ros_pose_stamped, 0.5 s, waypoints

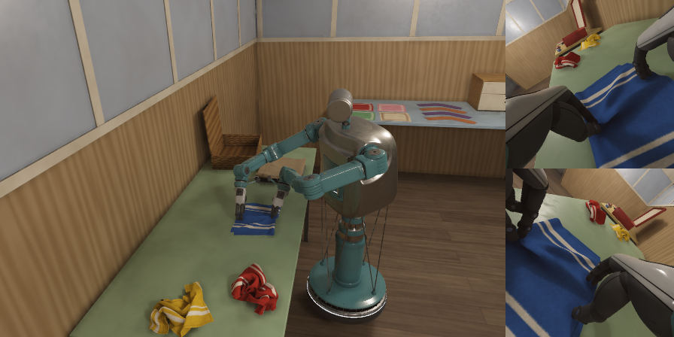R 610 -77 21, 0 0 -100, 50 86 0, 56, tips 15 11 125, 21 82 125, 4 83 125. L 472 1 24, 21 -12 -97, -50 -87 0, 0, tips 16 -37 125, 17 -51 126, 6 -45 63. Base. Camera 1053 1473 1040, -28 -86 -43, -94 33 -3
right_pose: {position: {x: 0.6098, y: -0.0770, z: 0.0205}, orientation: {x: -0.261, y: -0.965, z: -0.001, w: 0.000}}
right_gripper: {position: 0.0562}
right_thumb: {thumb_x: 0.0152, thumb_y: 0.0111, thumb_z: 0.1246}
right_index: {index_x: 0.0208, index_y: 0.0821, index_z: 0.1254}
right_middle: {middle_x: 0.0045, middle_y: 0.0825, middle_z: 0.1250}
left_pose: {position: {x: 0.4722, y: 0.0007, z: 0.0244}, orientation: {x: 0.959, y: -0.256, z: 0.117, w: 0.032}}
left_gripper: {position: 0.0000}
left_thumb: {thumb_x: 0.0157, thumb_y: -0.0373, thumb_z: 0.1245}
left_index: {index_x: 0.0168, index_y: -0.0511, index_z: 0.1255}
left_middle: {middle_x: 0.0062, middle_y: -0.0447, middle_z: 0.0632}
base: {forward: 0.0000, left: 0.0000, turn_left: 0.000}

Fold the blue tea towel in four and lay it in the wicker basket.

right_pose: {position: {x: 0.6092, y: -0.0766, z: 0.0144}, orientation: {x: -0.261, y: -0.965, z: -0.001, w: 0.001}}
right_gripper: {position: 0.0563}
right_thumb: {thumb_x: 0.0153, thumb_y: 0.0112, thumb_z: 0.1247}
right_index: {index_x: 0.0207, index_y: 0.0823, index_z: 0.1255}
right_middle: {middle_x: 0.0045, middle_y: 0.0826, middle_z: 0.1250}
left_thumb: {thumb_x: 0.0203, thumb_y: -0.0760, thumb_z: 0.1038}
left_index: {index_x: 0.0247, index_y: -0.0127, index_z: 0.1011}
left_middle: {middle_x: 0.0062, middle_y: -0.0447, middle_z: 0.0631}
